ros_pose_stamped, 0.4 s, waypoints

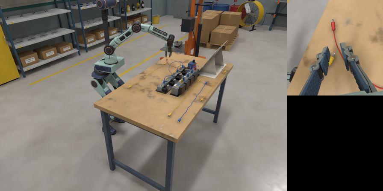R 547 354 106, -24 52 -82, 91 42 0, 29. Base. Camera 1190 -1734 944, -35 77 -53, 92 40 -2
pose: {position: {x: 0.5467, y: 0.3543, z: 0.1063}, orientation: {x: -0.516, y: -0.803, z: -0.162, w: 0.251}}
gripper: {position: 0.0291}
base: {forward: 0.0000, left: 0.0000, turn_left: 0.000}

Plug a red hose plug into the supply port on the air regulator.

pose: {position: {x: 0.5311, y: 0.3866, z: 0.0489}, orientation: {x: -0.531, y: -0.746, z: -0.233, w: 0.328}}
